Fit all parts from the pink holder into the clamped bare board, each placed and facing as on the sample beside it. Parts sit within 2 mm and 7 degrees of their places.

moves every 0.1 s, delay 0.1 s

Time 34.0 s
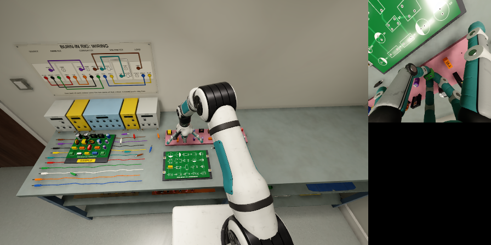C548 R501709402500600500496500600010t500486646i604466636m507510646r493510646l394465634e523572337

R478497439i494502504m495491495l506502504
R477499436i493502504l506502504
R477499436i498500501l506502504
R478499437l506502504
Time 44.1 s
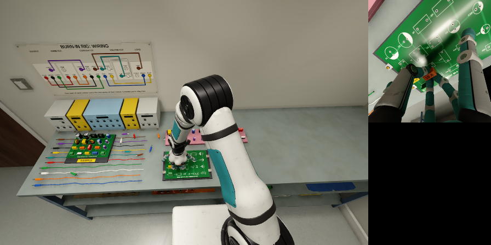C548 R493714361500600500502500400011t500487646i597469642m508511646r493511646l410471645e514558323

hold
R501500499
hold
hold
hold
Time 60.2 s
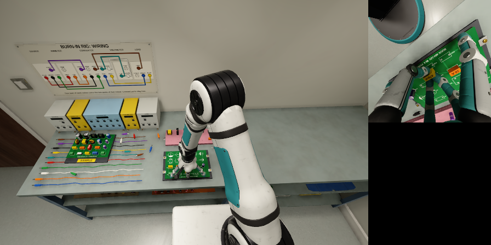C548 R506714351501600500496500600008t500488646i589471645m507510646r493510647l408470644e519555322

Rm496491495r504490494
R501500499
hold
hold
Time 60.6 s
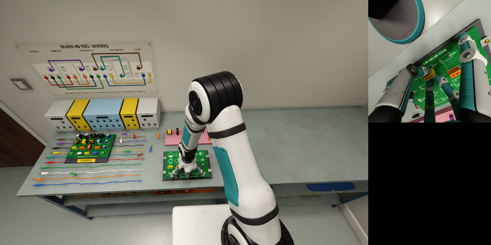C548 R506716351500600500496500600008t500488646i589471645m507510646r493510646l408470644e519556323

hold
hold
R501498500
R502498500
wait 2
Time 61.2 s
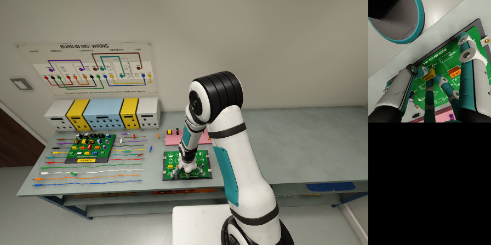C548 R506715352500600500496500600008t500488646i589471645m507510646r493509646l408470644e519556323

hold
R500502498500502500500
R500505498500504500500
R501506499
R501505499
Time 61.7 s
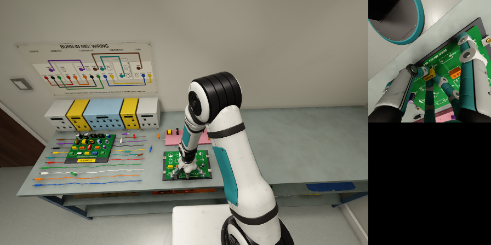C548 R506717351500600500499500600008t500488646i589471645m507510646r493509646l408470644e519557324

R501505499
R501504499
hold
hold
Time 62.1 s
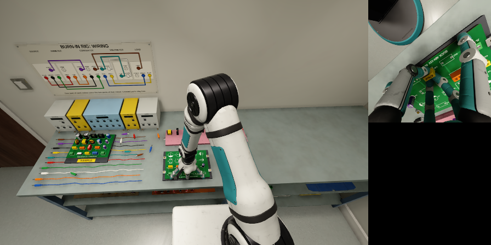C548 R506719351500600500499500600008t500488646i589471645m507510646r493509646l408470644e518559325

Rt500509495m498494497r502493496
Rt500503499m499498499r501497499
Rt500499500m500501500r500501500
hold
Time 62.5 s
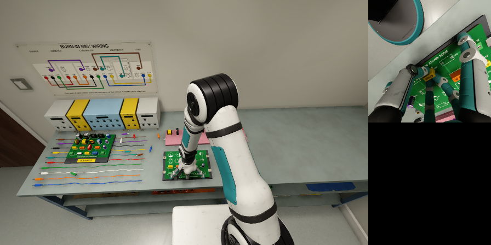C548 R506719351500600500499500600009t500487647i589471645m507510646r493510647l408470644e518559326

Rt500499500m501501500r499501500
Rt500499500
Rt500497500m502502500r498502500
Rt500492500i508497496m505506500r494506500l493498496
Rt500491500i513496492r493508500l488496492
Rt500491500i516495489r495506500l487496492
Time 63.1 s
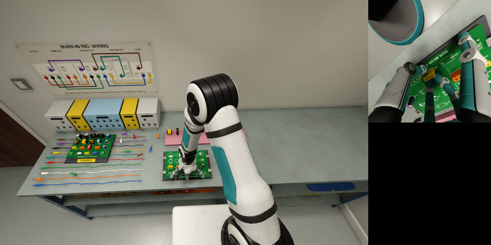C548 R506719351500600500499500600019t500482646i593470644m510514646r490514646l406469643e518559326

Rt500494500i514495490r499502500l488497492
Ri512496491l489497491
Rt500499500i508497493r501500500l492498493
Rt500505498i502499498m498497498r502498498l496499496
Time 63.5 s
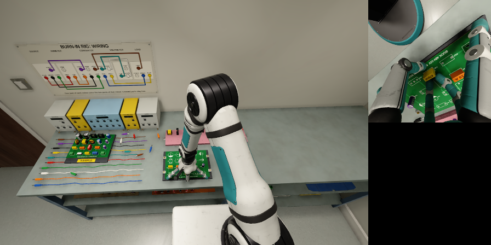C548 R506719351500600500499500600029t500475646i610464632m512517646r487517646l392465633e518559326

Rt500510496i498501502m495494497r504495497l500500499
Rt500513495i495501504m494492496r505492496l504501503
Rt500509496i494502505l505501504
Rt500495504i505498495m504505503r497504503l493498494
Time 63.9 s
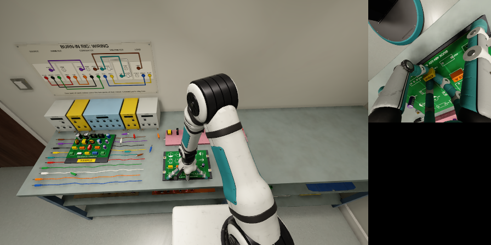C548 R506719351500600500499500600013t500485642i607465634m508511643r491512643l395466636e518559326

R501498499t500493504i506498495m503504503r497504503l491497492
R501493499t500495503i504499497m503504502l493498494
R502486499t500498501i503499497m502503501r498503501l496498496
R505480502t500499501
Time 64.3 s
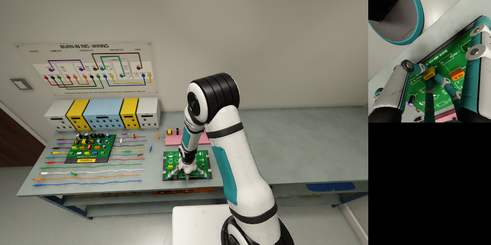C548 R506717351500600500499500600022t500480646i611464631m511515646r489515646l390464631e518558325

R510477507i502499498l498499498
R523481518i504499496
R536487529
R546494538i502500498
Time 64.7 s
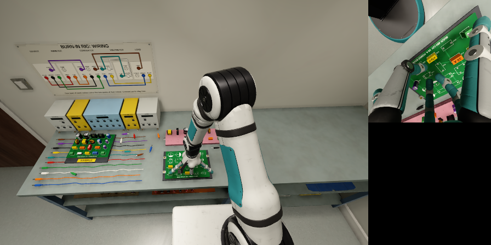C548 R513709357500600500499500600026t500479647i611464631m512517646r487517646l388463629e524552322

R551498541i502499498
R553499542500499500500
R553499542
R553499543i501500499
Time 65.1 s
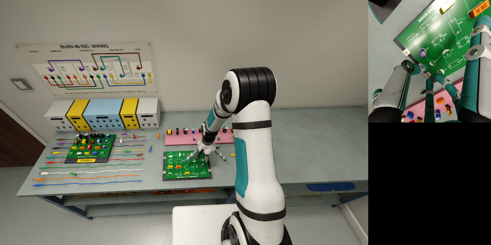C548 R535708375499600499499501600026t500479647i612463630m512517646r487517646l387463629e538554327

R553499543
R553499542501499499500
R552499542i501500499
R552499542i502499498
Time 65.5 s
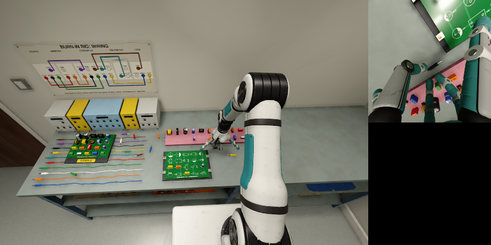C548 R557708394500600500498500600026t500479647i611464631m512517646r487517646l387463629e551562334

R552499543
R552499543500499500500
R552499542i501500499
R551499540
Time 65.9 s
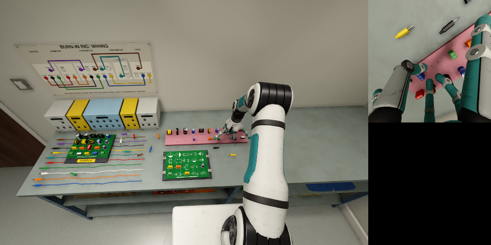C548 R580708413499600499496501600026t500479647i613463629m512517646r487517646l387463629e563574340

R547499538
R538500532
R528500523501499499500i502499498
R516501513
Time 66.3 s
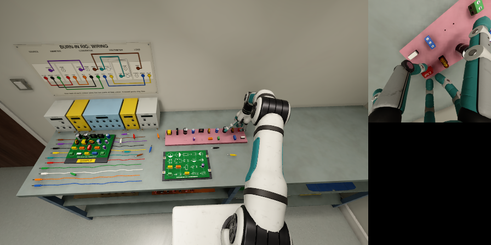C548 R599709428499600499496501600026t500479647i611464631m512517646r487517646l387463629e572591345

R505502505
R500503500i501500499
R499502499
hold
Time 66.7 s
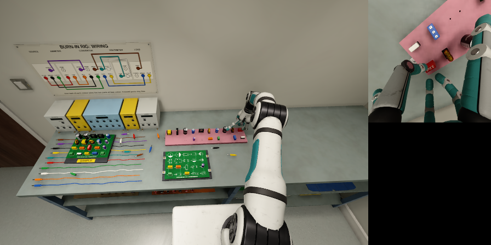C548 R602710431500600499496501600026t500479647i613463629m512517646r487517646l387463629e573598346

hold
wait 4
R499499498
hold
hold
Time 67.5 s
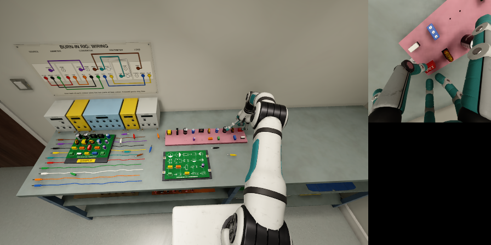C548 R601710431500600500496500600026t500479647i613463629m512517646r487517646l387463629e573597346

hold
R500508500
R500517500
R500518499
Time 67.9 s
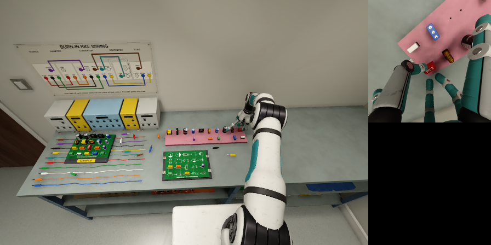C548 R601713431500600500496500600026t500479647i613463629m512517646r487517646l387463629e573599346

R500512499t500502500m499499500r501499500
R500507498t500505500m498496500r503497500
R500504499t500505500
Rt500505500m497496500r503496500
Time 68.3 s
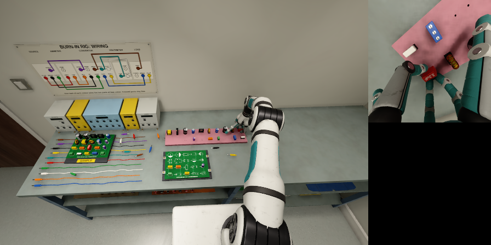C548 R601718431500600499496501600022t500482647i613463629m511515647r489516646l387463629e574604347

Rt500505500m497496500r503496500
Rt500505500m497496500r503496500
R499498499t500501500m499500500r503496500
R499492499t500504497i499500501m498497498r501498498
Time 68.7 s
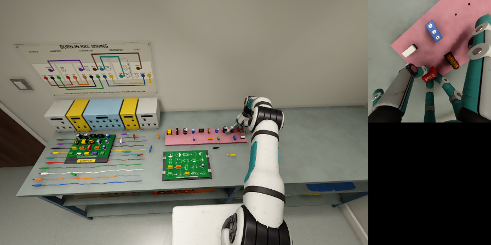C548 R601718431500600500496500600014t500486648i613463629m509512647r491513647l387463629e574604347

R499485498t500508495i496501503m496494496r503494496l504501503
R497477496501499500500t500513492i494502505m494491494r505492494l506502505
R491473492500496500500i494502505m494491494l506502505
R477475483500489500500t500512493i494502505l506502505
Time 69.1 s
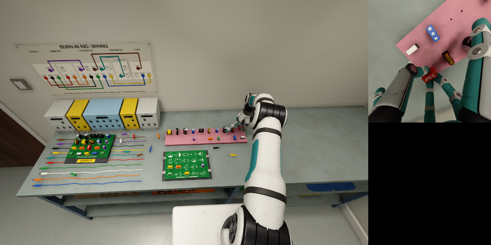C548 R600711430500600500494500600012t500487646i609465633m508512646r492512646l391464633e573598346

R463483473500483500500i494502505r505492495l506502505
R454490466500479500500i494502505m496491495l506502505
R450496462499477500500i494502504l506502504
R448499461499476500500i494502504l506502504
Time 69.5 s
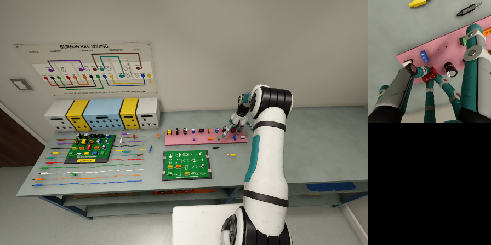C548 R584705418500600501468499595012t500487646i602467638m508512646r492512646l398466638e566579342

R447500461500475500500i494502504r504491495l506502504
R448499461500475501500i494502504l506502504
R448499461499476501500
R448499461499476500500
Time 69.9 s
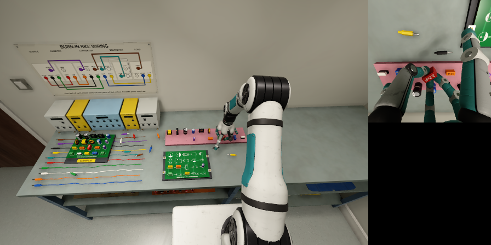C548 R558705400500600501432500573012t500487646i595469643m508512646r492512646l405469643e552563335

R448500461499476500500
R449500462500476501500
R449499462500476501500
R449499461499476500500
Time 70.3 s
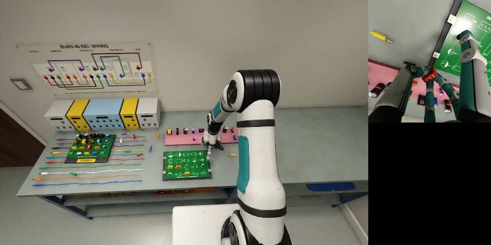C548 R538705385500600501412500548012t500487646i593470644m508512646r492512646l407469644e543557331

R449499461499476500500
R449500462500476501500m497490495
R452502465500477501500
R462508471499482501500
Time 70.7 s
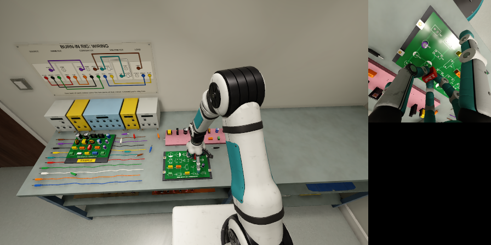C548 R515706369501600501401500513012t500487646i593470644m508511646r492512646l407469644e530553324

R474513480499487501500
R487516489500493501500
R496516495
R500512499
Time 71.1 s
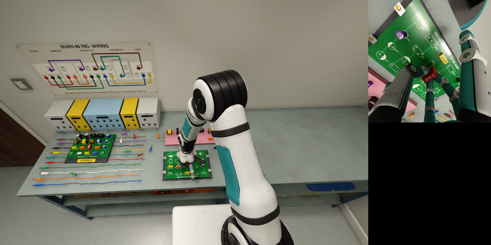C548 R505712362500600500400500496012t500487646i593470644m508511646r492512646l407469644e522555323

R501507499500500500500
R501503499
hold
hold
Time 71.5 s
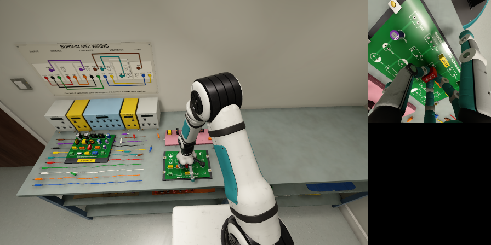C548 R505715361500600500400500496012t500487646i593470644m508511646r492512646l407469644e520558326

hold
hold
R502499500
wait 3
R502502499500501500500
R502505499500502500500
